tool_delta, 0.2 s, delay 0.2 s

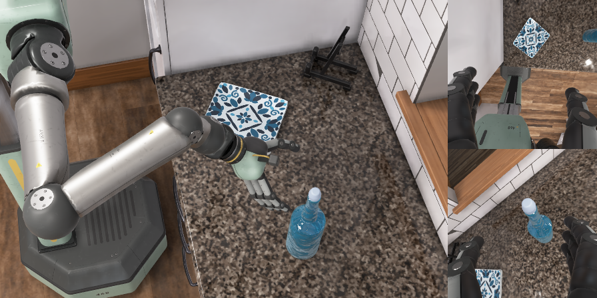R 133 1287 702, 72 69 -2, -29 28 -92, 119, tips 0 -69 146, 23 68 147, 0 68 147, -23 68 147. L -15 1015 1099, 0 100 0, 22 0 -98, 126, tips 0 76 145, 23 -74 147, 0 -74 147, -23 -74 147. Camera 1598, 0 86 51, 100 0 0

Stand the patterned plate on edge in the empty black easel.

R445448537498482555494t500499498i500499499m500500499r500500499 L500500500
